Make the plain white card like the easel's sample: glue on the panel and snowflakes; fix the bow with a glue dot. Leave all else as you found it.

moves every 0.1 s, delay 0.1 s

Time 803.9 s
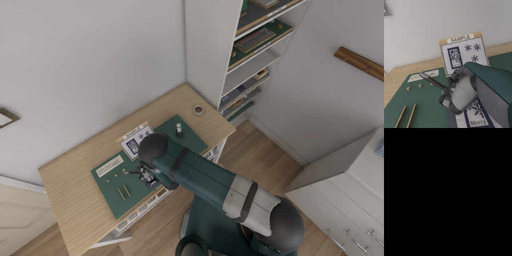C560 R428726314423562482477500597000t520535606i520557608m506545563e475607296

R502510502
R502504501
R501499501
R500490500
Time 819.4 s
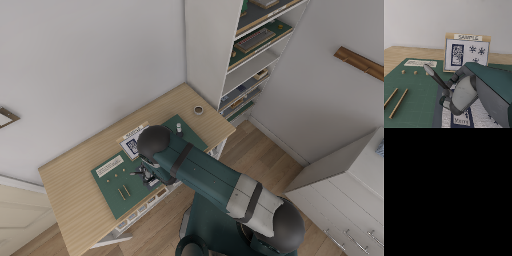C560 R433727314445581479465500594000t518534607i519554607m507545562e477598297

Rt500506497i501495497
hold
hold
R503498498
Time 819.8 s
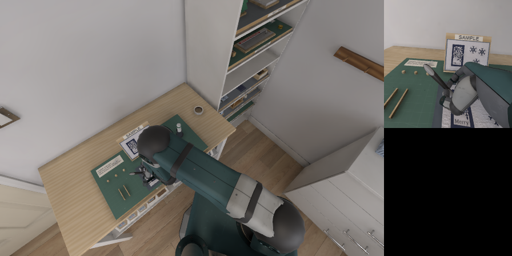C560 R433727314445581479464500593000t518534606i519554607m507545562e477598297

R507497497
R506500497
R502503499
hold
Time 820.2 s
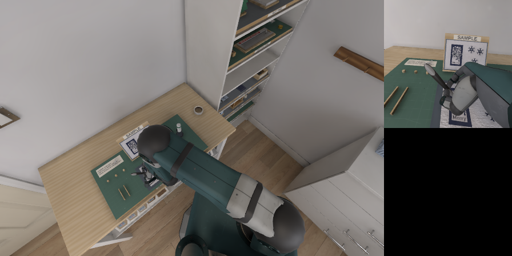C560 R434727313445581480465500594000t518534606i519554607m507545562e477598297

R500500500
R500492500
R500486500
R501490499
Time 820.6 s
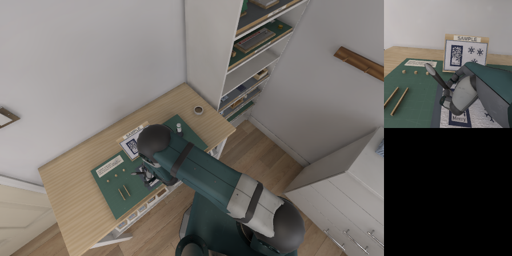C560 R434725313445581480465500594000t518535606i519554607m507545562e478597297

hold
hold
hold
hold
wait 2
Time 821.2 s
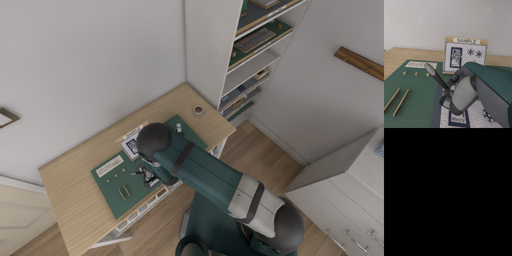C560 R435723313445581480465500594000t518535606i519554607m507545562e478594297

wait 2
R502491506500501500500
R505484514501502499500
R511483527503503496500
R516487539504503494500
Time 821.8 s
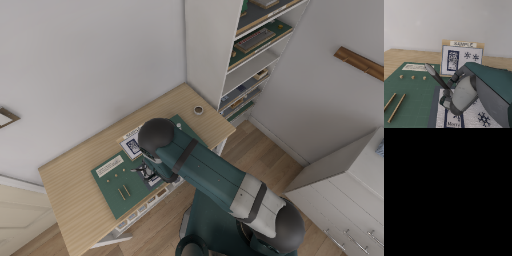C560 R436720316445582481466499594000t518535606i519554607m507545562e480591298

R519488545504504494500
R519488546504504494500
R519488547504503493500t500505498
R520488548503503493500t500507497i501494497
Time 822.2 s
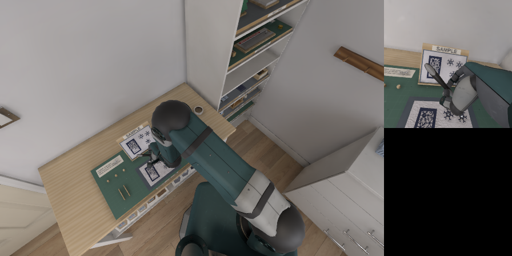C560 R444714336453588489471496596000t518535606i519554607m507545562e488584306

R520488548503503493500t501508497i502493496
R520489548503502493500t501509496i502492495
R520488547503502493500t501510495i502490494
R521488547502502493500t501511494i501489493
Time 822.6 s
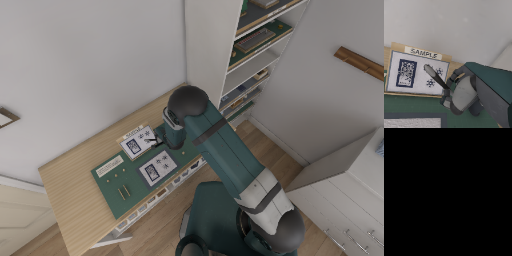C560 R452709357463593495475495597000t518535606i521554607m507545562e498579312

R521488548502501493500
R520489548502501493500t502511494
R521491547502501493500
R523494547502500493500
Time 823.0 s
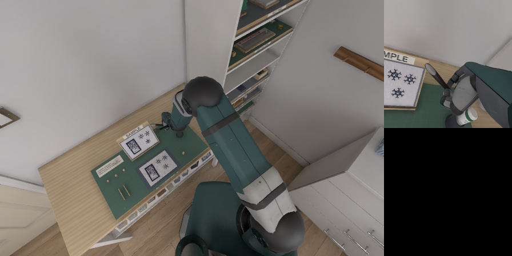C560 R461705377472596498476495597000t518536606i519554607m507545562e506577318

R525500546501500493500
R527507544501500493500
R528517539501499493500
R529525534501499493500
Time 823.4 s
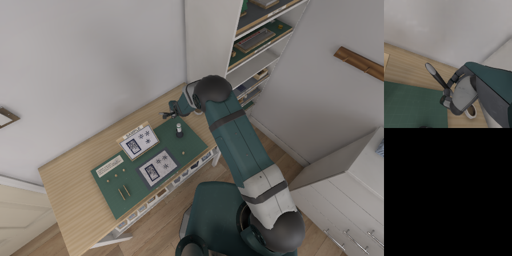C560 R470705394482598499476496597000t518536606i519554607m507545562e513582324

R530531527501500494500
R530536523500500495500
R528538520500500495500
R527537518501499496500
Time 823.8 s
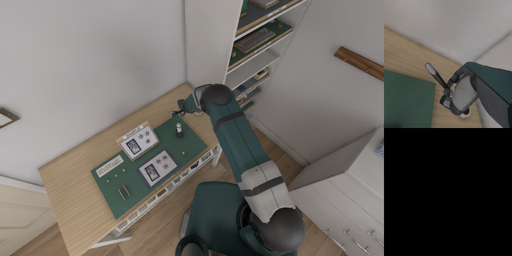C560 R484720408492600499474499597000t518536606i519554607m507545562e518597331

R521532515501500497500
R514527511500500498500
R508521506
R505517504t501509496i502490494
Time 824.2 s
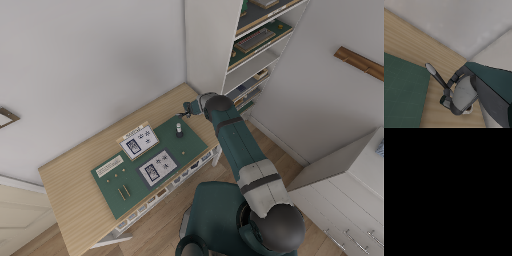C560 R492734414497600498474501596000t518536606i519554607m507545562e522612334

R502511503t500505498i501493496
R501505501t500503499i501495497
R501501500501500500500t500504499
hold
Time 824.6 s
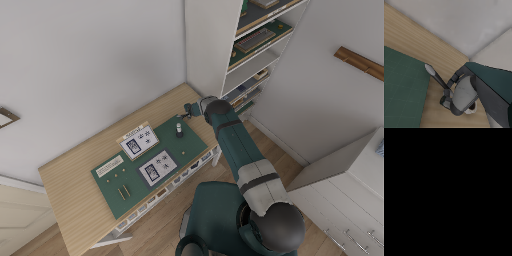C560 R493738415497600499474500597000t518535606i519554607m507545562e523618334

hold
hold
hold
hold
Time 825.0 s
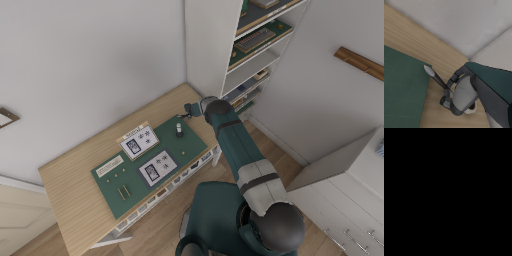C560 R493738415497600499474500597000t517534607i519554607m507545562e523618334

hold
R503499499500501500500
R506499499
R506499501500501500500
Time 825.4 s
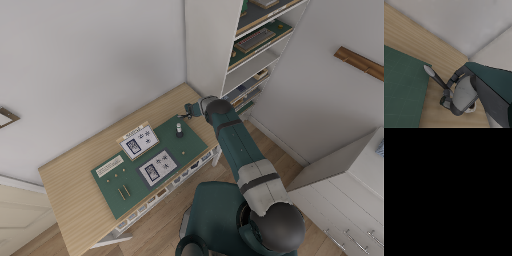C560 R494738414497600499474500597000t517534607i519554607m507545562e523618334

R504499503500501500500
R502500503
R502501503
R502500502
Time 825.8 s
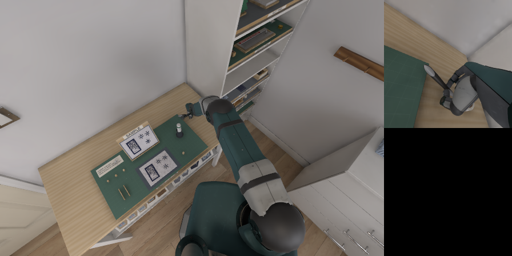C560 R495738415497600499475500597000t517534607i519554607m507545562e524618335

hold
R499498497
R496495493
R496488493499502502500
